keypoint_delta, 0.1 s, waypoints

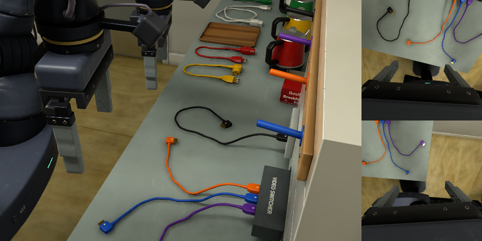R -113 304 382, 0 100 0, -12 0 -99, 110. L -48 388 690, 0 100 0, -12 0 -99, 110. Camera 648, 0 60 80, 100 0 0

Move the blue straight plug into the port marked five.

L500500500505500540495500460
